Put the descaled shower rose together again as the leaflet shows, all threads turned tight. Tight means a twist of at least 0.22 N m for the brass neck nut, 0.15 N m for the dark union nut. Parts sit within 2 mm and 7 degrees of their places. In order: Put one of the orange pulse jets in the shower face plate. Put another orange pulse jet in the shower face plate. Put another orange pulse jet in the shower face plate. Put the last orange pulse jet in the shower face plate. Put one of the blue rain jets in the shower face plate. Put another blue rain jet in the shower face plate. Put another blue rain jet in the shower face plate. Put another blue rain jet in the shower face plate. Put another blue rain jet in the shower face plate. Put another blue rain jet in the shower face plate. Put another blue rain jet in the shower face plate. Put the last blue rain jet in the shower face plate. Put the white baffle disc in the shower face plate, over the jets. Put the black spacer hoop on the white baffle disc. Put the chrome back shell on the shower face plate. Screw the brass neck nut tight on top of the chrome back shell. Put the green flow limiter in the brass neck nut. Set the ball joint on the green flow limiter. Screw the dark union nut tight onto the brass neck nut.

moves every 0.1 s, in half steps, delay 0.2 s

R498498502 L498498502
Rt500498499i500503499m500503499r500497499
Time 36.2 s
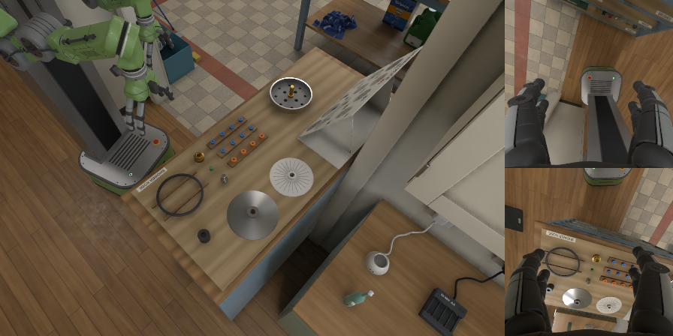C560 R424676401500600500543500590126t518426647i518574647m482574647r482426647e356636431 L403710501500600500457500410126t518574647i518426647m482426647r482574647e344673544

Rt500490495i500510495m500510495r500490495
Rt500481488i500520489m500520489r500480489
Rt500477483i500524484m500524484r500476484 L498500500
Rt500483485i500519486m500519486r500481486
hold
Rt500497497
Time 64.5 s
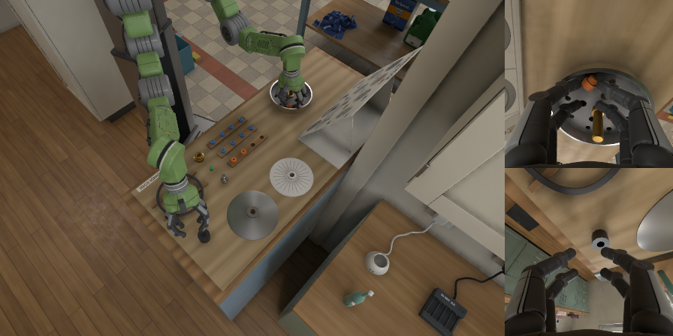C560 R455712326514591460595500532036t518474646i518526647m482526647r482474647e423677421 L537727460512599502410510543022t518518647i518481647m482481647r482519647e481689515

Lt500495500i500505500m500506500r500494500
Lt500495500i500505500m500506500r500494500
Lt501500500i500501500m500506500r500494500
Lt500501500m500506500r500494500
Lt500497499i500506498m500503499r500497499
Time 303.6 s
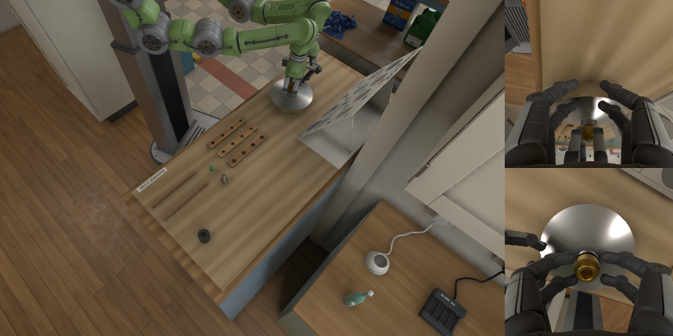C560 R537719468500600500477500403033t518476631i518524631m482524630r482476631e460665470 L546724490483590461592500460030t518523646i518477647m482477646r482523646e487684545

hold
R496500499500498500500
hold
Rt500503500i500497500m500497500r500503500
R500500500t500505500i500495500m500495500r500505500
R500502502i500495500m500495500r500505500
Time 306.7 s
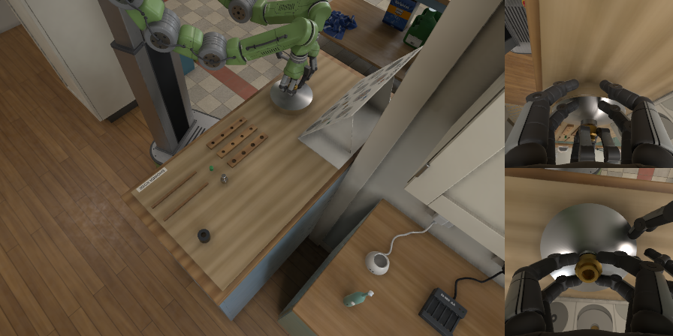C560 R537719468500600500568500573022t518480630i518518631m482516630r482483631e463678470 L546724490483590461592500460030t518523646i518477647m482477646r482523646e487685545

R496498499500614500500
R496498499500604500500
R496498499500588498500
R498498500500554498500
R498498500500520500500
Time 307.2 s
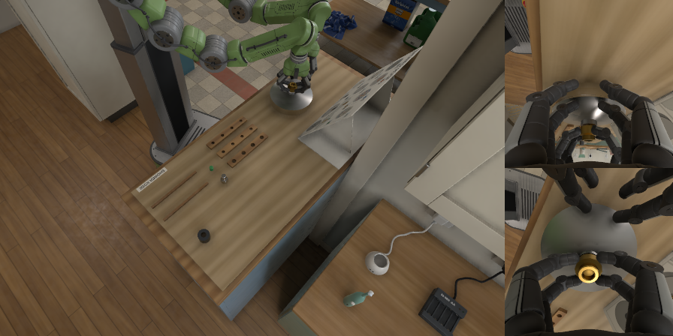C560 R537719468500600500598500480022t518480630i518518631m482516630r482483631e464681470 L546724490483590461592500460030t518523646i518477647m482477646r482523646e487685545

hold
hold
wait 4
R496496499t500506497i500489494m500490495r500511494
R496496499500494500500t500501500i500499500m500499500r500501500
R498496500500470500500t500499500i500501500m500501500r500499500
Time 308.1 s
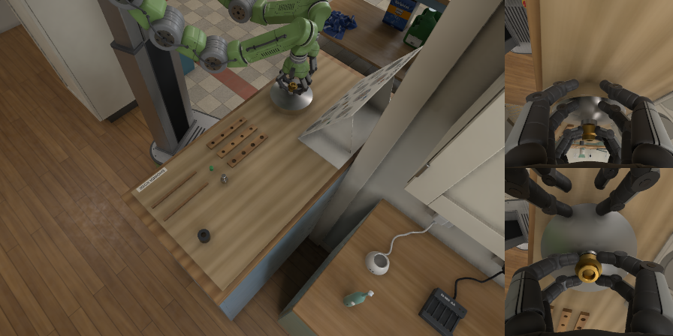C560 R537719468500600500591500458022t518480630i518518631m482516630r482483631e464681470 L546724490483590461592500460030t518523646i518477647m482477646r482523647e487685545

R498496500500440500500t500498500i500502500m500502500r500498500
R496496499500412500500t500497500i500503500m500502500r500498500
R496498499500394500500t500497500i500503500m500503500r500497500
R498500500500386500500t500497500i500505500m500507500r500495500
R498500500500384500500i500503499m500507500
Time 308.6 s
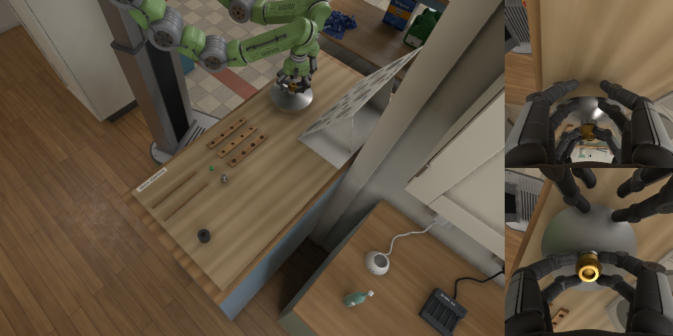C560 R537719468500600500600500496026t518478630i518520631m482518630r482481631e463680470 L546724490483590461592500460030t518523646i518477647m482477646r482523647e487685545

R498498500500384500500r500497499
R498498498500384500500m500501500
R498498500500384500500t500501500
R498500500500384500500
R498500500500384500500
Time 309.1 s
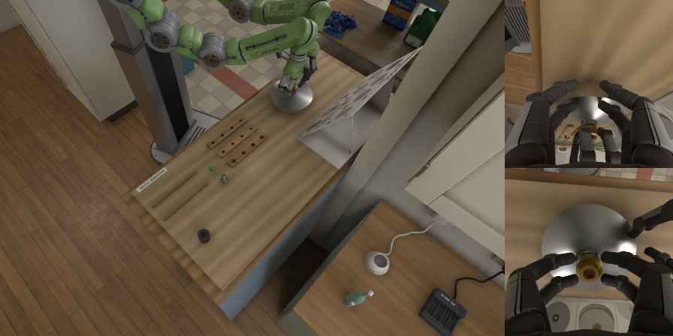C560 R537719468500600500553500585032t518475630i518524630m482525631r482476631e463678470 L546724490483590461592500460030t518523646i518477647m482477646r482523647e487685545

R498500498500386500500
R498498498500386500500
R498498500500386500500
R498498500500384500500
R498498500500384500500
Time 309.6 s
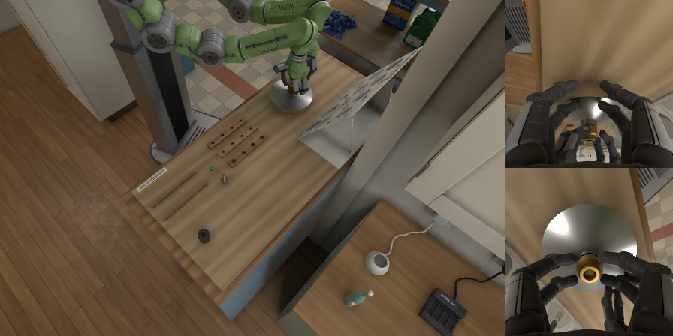C560 R537719468500600500453500588031t518476630i518524630m482524631r482476630e462675470 L546724490483590461592500460030t518523646i518477647m482477646r482523647e487685545

R498500500500384500500
R498500500500384500500
R498498500500384500500
R498498500500386498500
R498498500500386498500
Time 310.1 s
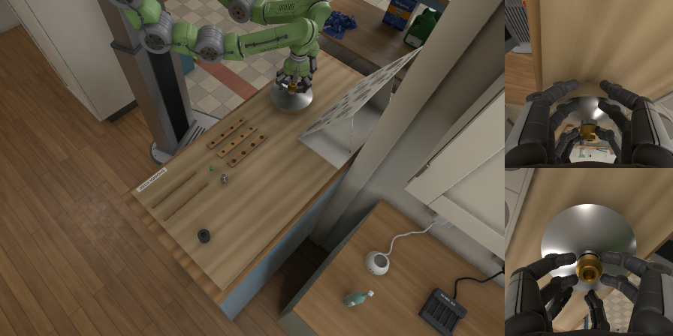C560 R537719468500600500400500502031t518476630i518524630m482524631r482476630e461671470 L546724490483590461592500460030t518523646i518477647m482477646r482523647e487685545

R496500499500384500500
R498500500500384500500
R498498498500386500500
R498498498500396500500
R498500500500414500500
